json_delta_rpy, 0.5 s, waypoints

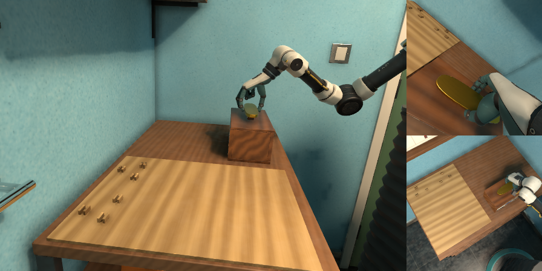R 523 -419 161, 0 2 -100, 95 -32 -1, 46, tips 16 16 124, 23 77 126, 6 77 125, -10 43 56, -22 41 51. Base. Camera 953 549 395, -23 -92 -32, -97 23 5

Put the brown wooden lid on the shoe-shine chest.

{"arm": {"position": {"x": -0.5, "y": 0.3, "z": -2.0}, "rotation": {"roll": 0.2, "pitch": 0.1, "yaw": 0.3}, "grip": 0.35, "thumb": {"thumb_x": 0.2, "thumb_y": -1.2, "thumb_z": 0.0}, "index": {"index_x": 0.0, "index_y": 1.0, "index_z": 0.0}, "middle": {"middle_x": 0.0, "middle_y": 1.0, "middle_z": 0.0}, "ring": {"ring_x": -0.1, "ring_y": 0.2, "ring_z": -0.4}, "little": {"little_x": 0.4, "little_y": 0.0, "little_z": 0.1}}, "base": {"forward": 0.1, "left": -0.1, "turn_left": 0.0}}
